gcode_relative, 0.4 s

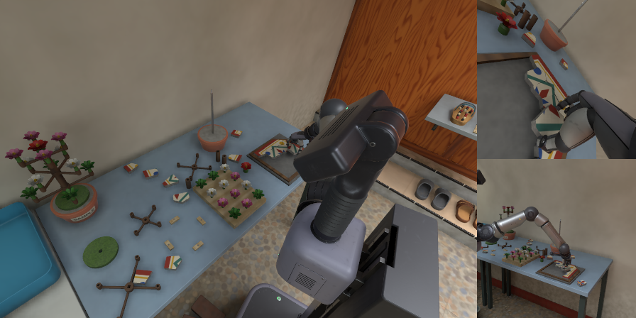R 291 -606 52, 1 0 -100, 99 -16 1, 34, tips 12 7 105, 13 70 105, 6 37 53, -8 36 47. Base. Camera 96 365 867, 33 -64 -69, -86 -50 5

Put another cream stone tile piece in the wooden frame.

G91 G1 X-3.1 Y1.4 Z-6.3 A-0.3 B-4.5 C-0.1 S18.3
